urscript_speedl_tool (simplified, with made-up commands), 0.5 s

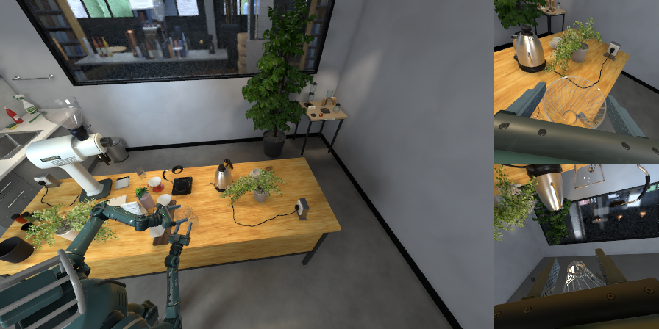R -384 1040 535, 14 -13 98, -99 2 14, 60. L -379 938 548, 72 44 54, 59 1 -81, 96. Base. Camera 1274, 0 70 71, 100 0 0

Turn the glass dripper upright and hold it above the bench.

right: speedl(in_tool([0.033, 0.004, -0.106, 0.03, 0.02, -0.51]), a=5)
right: rq_move(138)
left: speedl(in_tool([0.103, -0.011, 0.072, -0.31, 0.04, 0.15]), a=5)
left: rq_move(51)
set_base([0.000, 0.000, 0.000])
